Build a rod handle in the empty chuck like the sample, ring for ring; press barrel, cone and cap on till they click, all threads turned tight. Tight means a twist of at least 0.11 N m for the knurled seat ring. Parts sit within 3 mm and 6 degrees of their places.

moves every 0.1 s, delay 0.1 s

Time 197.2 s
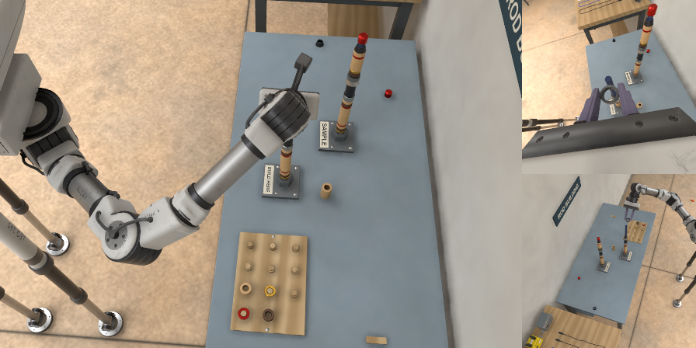C560 R514705413509568572599500487032e439710335

R502500517
R502500520
R502500519
R502501514
R501503508
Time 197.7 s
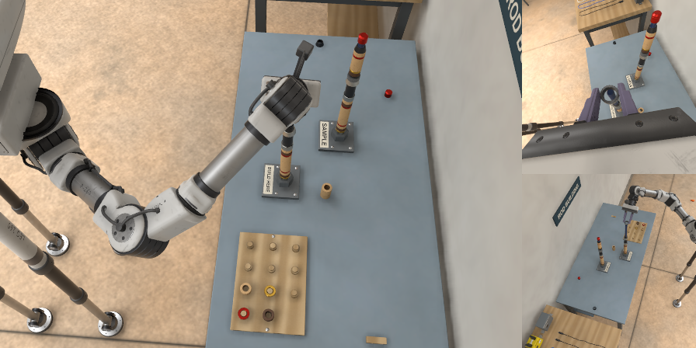C560 R515705422509568572599500487032e443709338

R500506503
R500508500
R500510499
R500515500
R500522500
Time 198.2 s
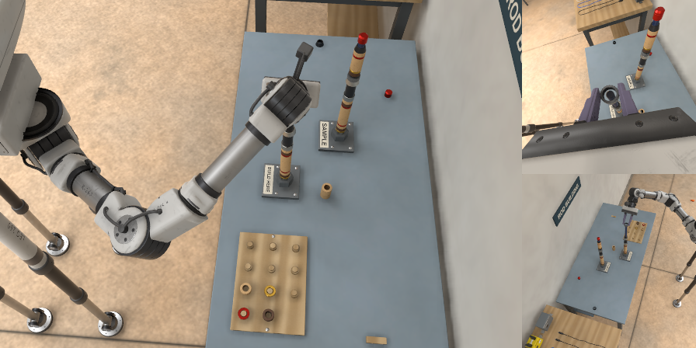C560 R515710422509568572599500487032e442711337

R501533500
R501543500
R501548501
R501547501
R501537501
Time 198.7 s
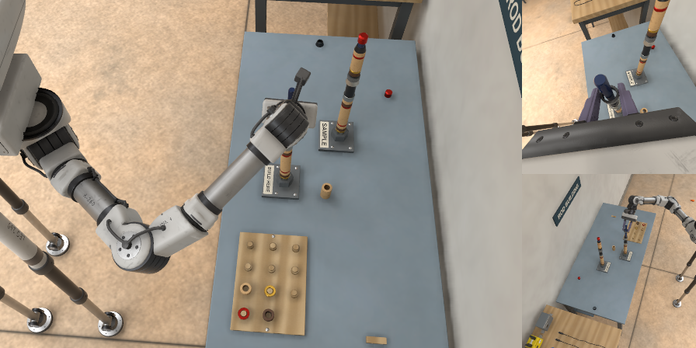C560 R515730422509568573599500487032e441723334

R501525500
R500511499
hold
R500500500
hold
hold
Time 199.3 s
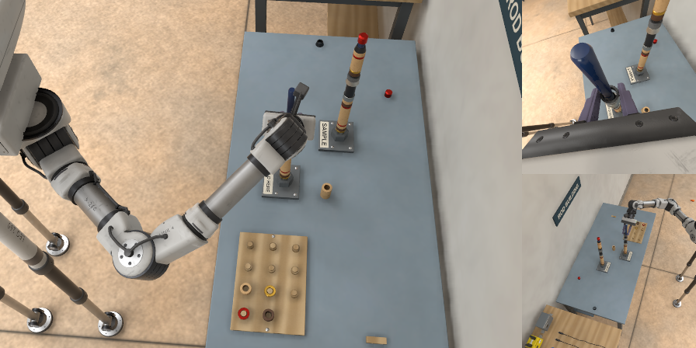C560 R516736422509568572599500487032e440727333

R499500501
R497500502
R497501502
R498503501
R500504500
R500505500
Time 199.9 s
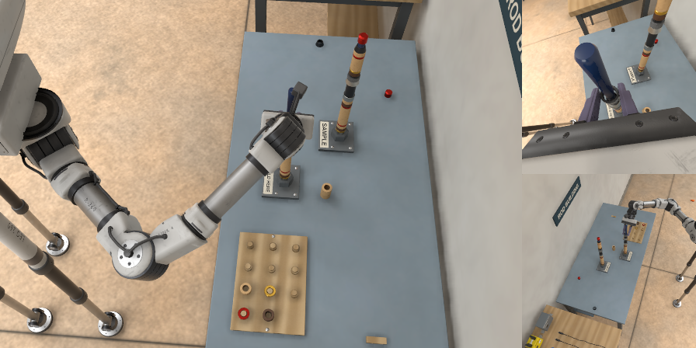C560 R515737423509568572599500487032e440728333

R500505500
R500506500
R501506500
R500506500
R500506500
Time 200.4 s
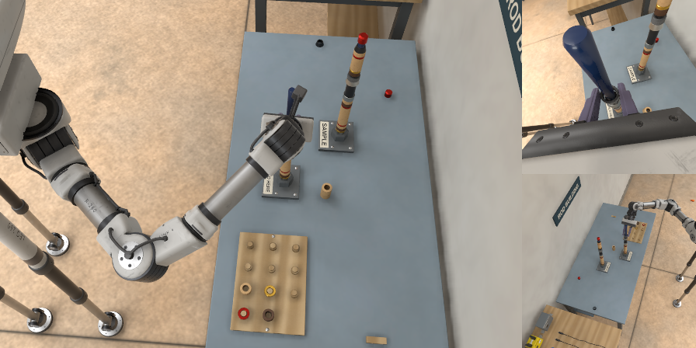C560 R515740423509568573599500487032e439729333

R500505500
R500504500
hold
R500500500
hold
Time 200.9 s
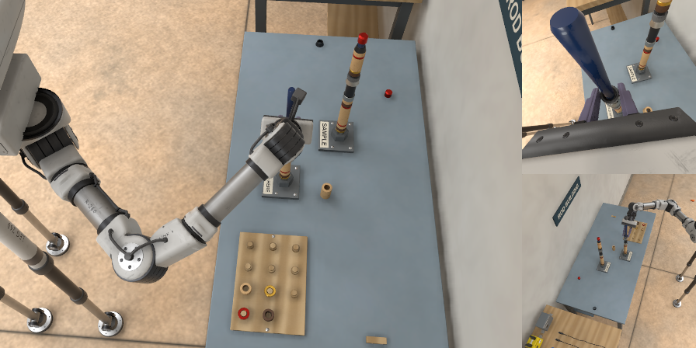C560 R515741423509568573599500487032e439730332

hold
hold
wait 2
R500500500500507500500
R501500500500515500500
R501500500500524500500
